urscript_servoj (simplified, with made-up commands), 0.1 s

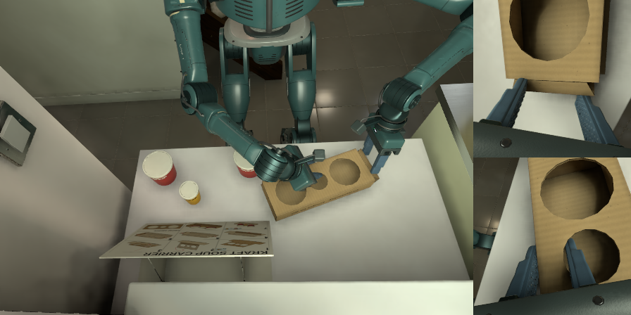R joints 50 -3 -46 60 -108 88 -66, 464 113 39, -30 59 -75, 92 38 -7, 31. L joints 73 66 -89 116 -113 66 -31, 445 266 51, 28 -9 -95, -96 -9 -28, 59. Torso joints 286. Base. Camera 835 -27 802, -48 -9 -88, -2 100 -9
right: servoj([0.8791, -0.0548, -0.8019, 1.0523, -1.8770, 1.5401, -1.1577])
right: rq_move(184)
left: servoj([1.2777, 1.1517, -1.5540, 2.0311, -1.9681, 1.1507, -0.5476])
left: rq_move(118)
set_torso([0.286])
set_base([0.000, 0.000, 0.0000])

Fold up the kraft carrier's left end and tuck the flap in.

right: servoj([0.8653, -0.0516, -0.8045, 1.0653, -1.8819, 1.5281, -1.1621])
right: rq_move(198)
left: servoj([1.3085, 1.0334, -1.5655, 1.9420, -1.9154, 1.3427, -0.3961])
left: rq_move(119)
set_torso([0.285])
set_base([0.000, 0.000, 0.0003])
